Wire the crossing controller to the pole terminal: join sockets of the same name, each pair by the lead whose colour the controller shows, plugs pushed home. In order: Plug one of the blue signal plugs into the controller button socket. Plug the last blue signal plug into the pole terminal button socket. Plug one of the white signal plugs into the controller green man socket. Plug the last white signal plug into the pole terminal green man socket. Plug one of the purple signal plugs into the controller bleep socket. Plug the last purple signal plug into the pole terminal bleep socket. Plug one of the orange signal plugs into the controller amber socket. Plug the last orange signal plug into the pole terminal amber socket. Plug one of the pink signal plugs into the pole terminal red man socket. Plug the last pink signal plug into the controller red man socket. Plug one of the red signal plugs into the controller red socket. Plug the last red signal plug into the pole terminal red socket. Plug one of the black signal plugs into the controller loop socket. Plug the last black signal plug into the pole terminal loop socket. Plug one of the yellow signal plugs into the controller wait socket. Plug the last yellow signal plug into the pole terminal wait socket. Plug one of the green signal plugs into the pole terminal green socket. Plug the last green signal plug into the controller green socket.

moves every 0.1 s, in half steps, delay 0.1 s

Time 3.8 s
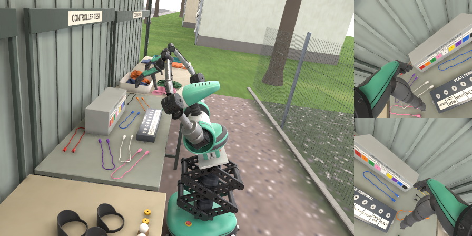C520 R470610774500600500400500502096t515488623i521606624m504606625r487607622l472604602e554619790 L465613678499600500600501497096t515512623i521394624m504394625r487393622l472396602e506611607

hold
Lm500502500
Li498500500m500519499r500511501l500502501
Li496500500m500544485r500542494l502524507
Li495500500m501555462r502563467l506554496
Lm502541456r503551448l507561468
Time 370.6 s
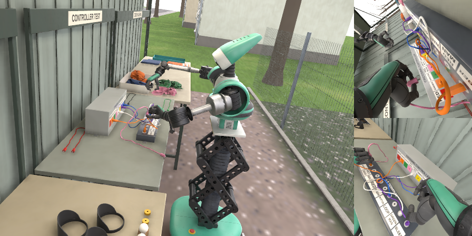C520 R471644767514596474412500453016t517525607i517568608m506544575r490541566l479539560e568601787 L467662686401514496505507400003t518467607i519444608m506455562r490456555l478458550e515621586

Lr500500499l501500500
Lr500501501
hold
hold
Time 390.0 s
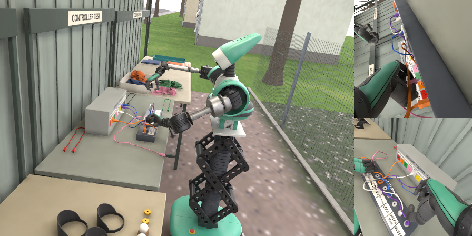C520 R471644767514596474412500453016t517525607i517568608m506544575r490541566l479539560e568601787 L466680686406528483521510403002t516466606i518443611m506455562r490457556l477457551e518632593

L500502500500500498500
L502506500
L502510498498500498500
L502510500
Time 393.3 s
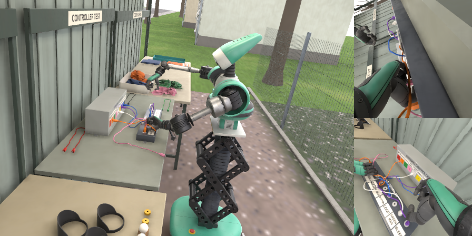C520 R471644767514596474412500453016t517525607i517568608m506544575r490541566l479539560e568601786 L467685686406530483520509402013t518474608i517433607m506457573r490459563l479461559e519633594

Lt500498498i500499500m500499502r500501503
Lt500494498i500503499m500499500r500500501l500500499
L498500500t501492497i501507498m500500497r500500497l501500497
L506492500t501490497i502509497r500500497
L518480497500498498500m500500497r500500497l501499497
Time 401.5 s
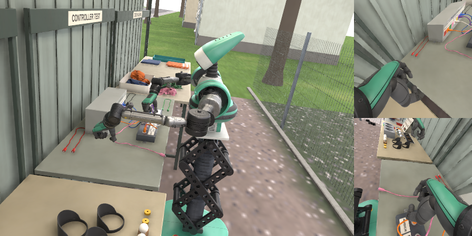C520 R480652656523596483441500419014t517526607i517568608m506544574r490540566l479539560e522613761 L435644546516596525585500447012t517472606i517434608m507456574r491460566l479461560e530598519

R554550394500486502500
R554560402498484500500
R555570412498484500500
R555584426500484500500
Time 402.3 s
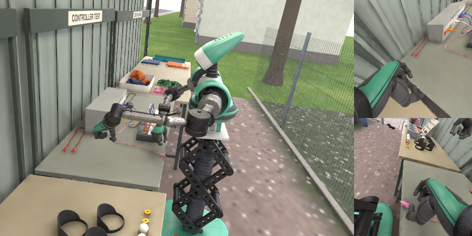C520 R501684623525596489458501409014t517526607i517568608m506544574r490540566l479539560e508635736 L435644546516596525585500447012t517472606i517434608m507456574r491460566l479461560e530598519

R504546500e510512498
R500522502e502502500
hold
hold
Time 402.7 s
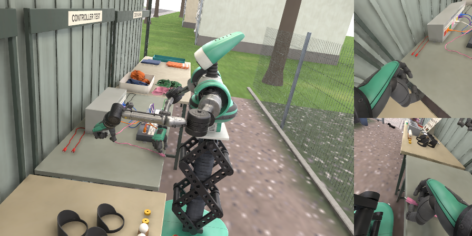C520 R502692623525596489458500409015t517526607i517568608m506544574r490540566l479539560e511639735 L435644546516596525585500447012t517472606i517434608m507456574r491460566l479461560e530598519

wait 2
R500500500
R498502498500504500500
R498506496500506500500
R498508496500506500500
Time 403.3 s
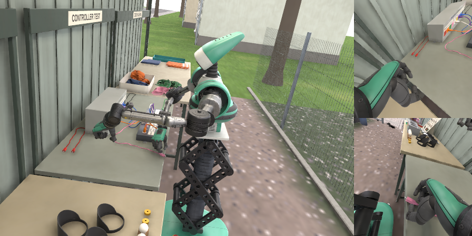C520 R502692623525596488457500410015t517526607i517568608m506544574r490540566l479539560e511639735 L435644546516596525585500447012t517472606i517434608m507456574r491460566l479461560e530598519

R498510496500506500500
R498510496498506500500
R500510496498506500500
R500510498500504500500
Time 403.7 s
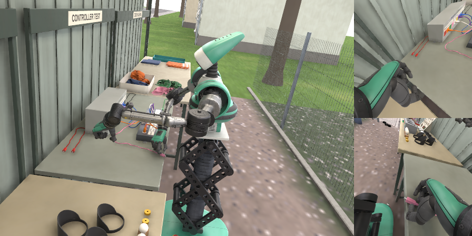C520 R501695622524596486452500412014t517526607i517568608m506544574r490540566l479539560e512642734 L435644546516596525585500447012t517472606i517434608m507456574r491460566l479461560e530598519

R500510498
R500512500
R500512500
R500510500
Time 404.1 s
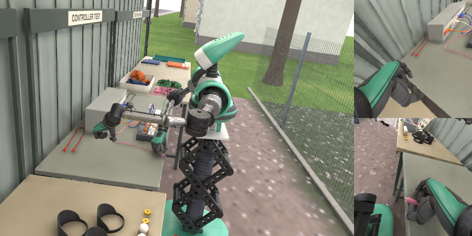C520 R501697622524596486451500413015t517526607i517568608m506544574r490540566l479539560e513642734 L435644546516596525585500447012t517472606i517434608m507456574r491460566l479461560e530598519

R502510500
R502510500
R500512500
R498512500
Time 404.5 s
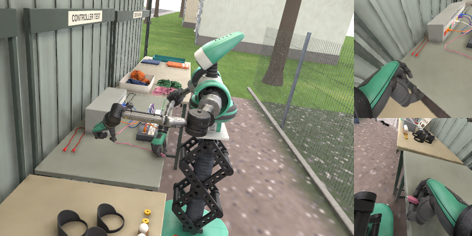C520 R501699622524596486451500413015t517526607i517568608m506544574r490540566l479539560e513643733 L435644546516596525585500447012t517472606i517434608m507456574r491460566l479461560e530598519

R500500500
hold
hold
hold
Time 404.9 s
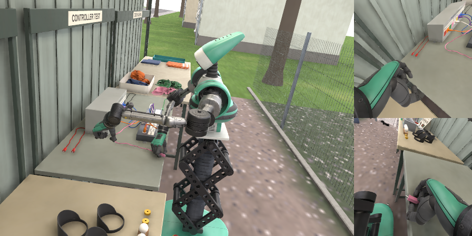C520 R501700622524596486451500413014t517526606i517568608m506544574r490540566l479539560e514643733 L435644546516596525585500447012t517472606i517434608m507456574r491460566l479461560e530598519

hold
hold
Rt500501500i500499500
R498500500t500505500i500495500
hold
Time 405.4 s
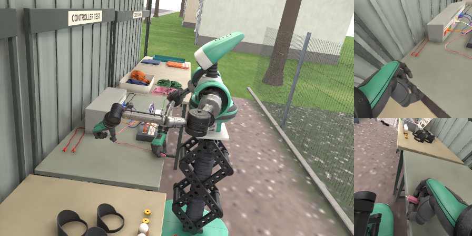C520 R501700622524596486451500413014t517527606i517567608m506544574r490540566l479539560e514643733 L435644546516596525585500447012t517472606i517434608m507456574r491460566l479461560e530598519

Ri501495500
Rt500502500i501495500
Ri501495500
Rt500502500i500497500
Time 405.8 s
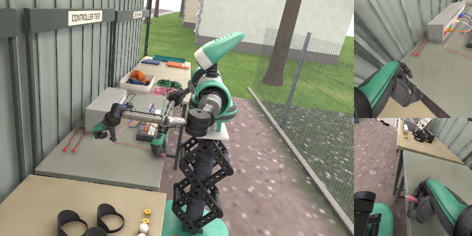C520 R501700622524596486451500413006t517531606i518561608m506544574r490540566l479539560e513643733 L435644546516596525585500447012t517472606i517434608m507456574r491460566l479461560e530598519

Rt501504498i501495497m500500499r500500499
Rt502514493i503486491m500500497r500500497l500500498
Rt503522486i505479484
Rt503523486i502480486m500500497r500500497l500500497
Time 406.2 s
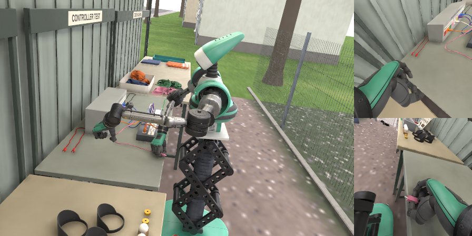C520 R501700622524596486451500413003t518533606i523557606m506544572r490540564l479539558e513643733 L435644546516596525585500447012t517472606i517434608m507456574r491460566l479461560e530598519

Rt504524485i500479487m500500497r500500497
Rm500500497l501500498
Ri505478485m500500497r500500497l501501498
Rt503519489i504481488m500500497l500501498
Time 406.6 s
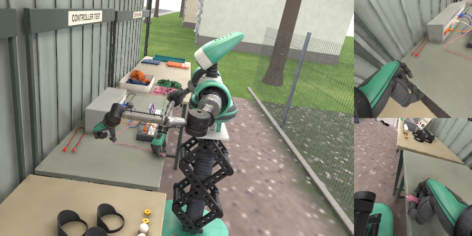C520 R501700622524596486451500413001t518535605i519558607m506544569r490540561l479539556e514643733 L435644546516596525585500447012t517472606i517434608m507456574r491460566l479461560e530598519

Rt502515492i503484491m500500497r500500497l500500498
Rt502510494i503488494m500500497l500500498
Rt502510494i502489494m500500497r499501497l500501498
Rm501500497l500501498
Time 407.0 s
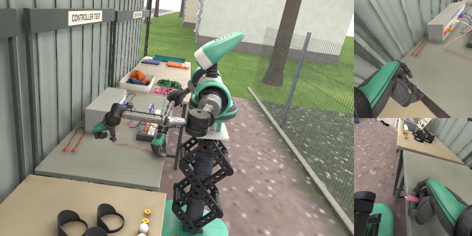C520 R501700622524596486451500413002t517534606i524558608m506544565r491540558l479540553e513643733 L435644546516596525585500447012t517472606i517434608m507456574r491460566l479461560e530598519

hold
Ri502489495m500501499r500501499l500501499
hold
R500492500
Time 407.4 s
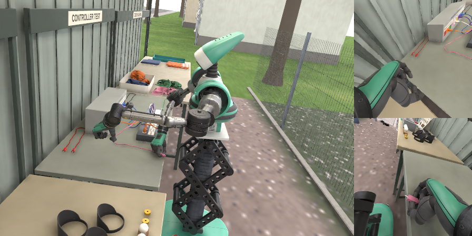C520 R501700622524596486451500413002t518534606i519558607m507544563r490541556l478542551e513643733 L435644546516596525585500447012t517472606i517434608m507456574r491460566l479461560e530598519

R500478500r500502499
R498452502
R496422506
R491400516
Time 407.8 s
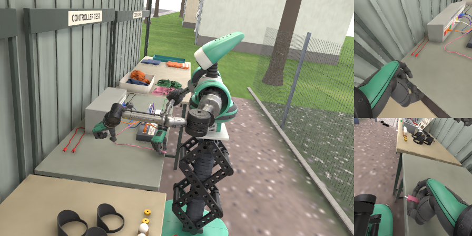C520 R501693622524596486451500413003t518534606i521558608m506545563r490543555l478542551e513642734 L435644546516596525585500447012t517472606i517434608m507456574r491460566l479461560e530598519

R481390531t501512493i500488493
R470394547t502515491i501485491
R458402564t502517490i502483490
R449416576500502500500t503519488i504482489
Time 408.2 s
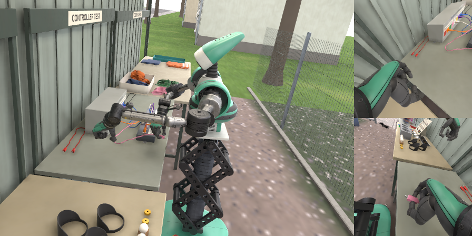C520 R496671629523596486451499413002t518534606i518558607m506545563r490543555l478542551e509633740 L435644546516596525585500447012t517472606i517434608m507456574r491460566l479461560e530598519

R443430586500506498500t503522486i504480487
R444444590502520498500t504524484i505478485e537442563
R445456588502536498500e546448558
R449470580502546496500
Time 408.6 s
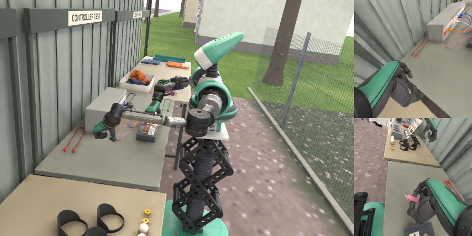C520 R483656649522596483439500421002t519535606i518557607m506545563r490543555l478542551e517618756 L435644546516596525585500447012t517472606i517434608m507456574r491460566l479461560e530598519

R457478570500552496500
R460484564502556496500
R462488562502556496500t502519488i504482488
R460492564502556496500t501515491i503485491m500501499l500500499
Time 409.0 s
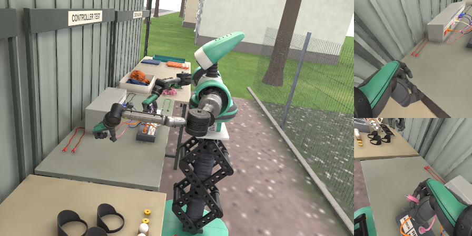C520 R474652663517596476414503450002t519535606i518558607m506545563r490543555l478542551e526612763 L435644546516596525585500447012t517472606i517434608m507456574r491460566l479461560e530598519

R460494564502556496500t501511494i502489494
R462496564502556496500
R462498562502556496500
R462502562502556498500t502514491i503486492m500500501
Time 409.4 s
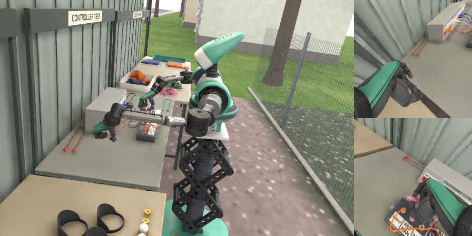C520 R467652674510595472402505483003t518534606i518558608m506546562r490543555l478542550e530610766 L435644546516596525585500447012t517472606i517434608m507456574r491460566l479461560e530598519

R462504562502556498500t502517489i504484490l500500501
R464508559502556496500t502518489i504483489
R466508555502556496500t502519488i504482488
R466512553502556496500t503521486i505480487l501500500e484500495
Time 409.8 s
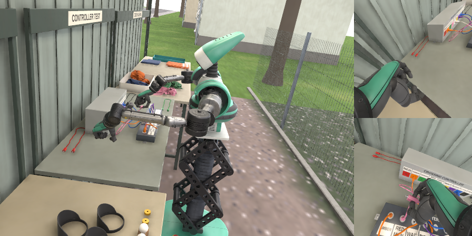C520 R459653687501595470403508524003t518534605i518558607m506546563r490543555l478542551e532610766 L435644546516596525585500447012t517472606i517434608m507456574r491460566l479461560e530598519

R466514553502556496500t503523484i505478485e482504493
R468516551502556496500t503521487i505480487
R472520547502556496500t502517490i504483490
R474524545502556496500t502519488i504481488
